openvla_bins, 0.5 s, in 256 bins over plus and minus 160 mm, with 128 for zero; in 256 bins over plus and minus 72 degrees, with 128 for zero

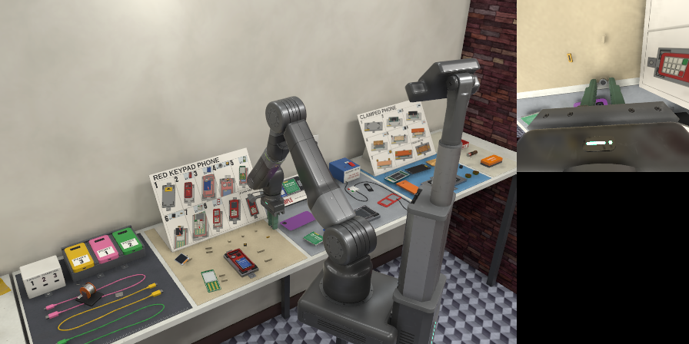R 58 210 1933, 3 88 47, -48 -40 78, 22. Base. Camera 1931, -3 -88 -47

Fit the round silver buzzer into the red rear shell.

128 128 128 128 127 128 24 128 128 128
